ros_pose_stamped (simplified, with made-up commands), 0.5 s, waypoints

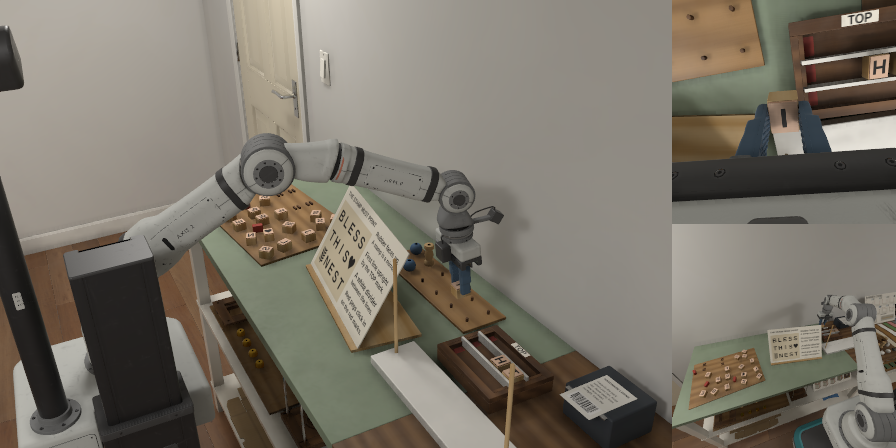R -146 -683 163, -1 -10 -99, -100 8 0, 27. Base. Camera -1204 48 978, 82 -35 -46, -42 -91 -5
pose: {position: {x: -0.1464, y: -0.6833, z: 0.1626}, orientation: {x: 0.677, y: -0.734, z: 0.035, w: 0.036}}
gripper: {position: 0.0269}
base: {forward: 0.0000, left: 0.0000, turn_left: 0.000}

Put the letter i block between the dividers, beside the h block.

pose: {position: {x: -0.2436, y: -0.6877, z: 0.0945}, orientation: {x: 0.697, y: -0.714, z: 0.038, w: 0.044}}
gripper: {position: 0.0000}
